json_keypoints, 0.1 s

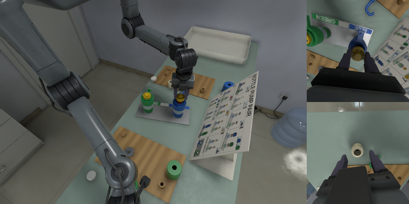R 408 -404 77, 0 0 -100, -98 -18 0, 68. L 367 101 168, 0 1 -100, 95 33 0, 40. Base. Camera 507 -407 724, -33 56 -76, 89 46 -4
{"right": {"points": [408.6, -404.2, 196.5, 451.8, -396.6, 76.4, 364.7, -412.1, 76.7]}, "left": {"points": [367.6, 100.0, 288.2, 395.7, 110.5, 168.2, 339.1, 90.9, 168.2]}, "base": [0.0, 0.0, 0.000]}

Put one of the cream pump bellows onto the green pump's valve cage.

{"right": {"points": [409.2, -403.5, 190.1, 452.8, -396.1, 70.1, 365.7, -411.6, 70.2]}, "left": {"points": [367.3, 100.8, 282.9, 387.2, 108.0, 162.9, 347.1, 94.2, 162.9]}, "base": [0.1, 0.2, 0.000]}
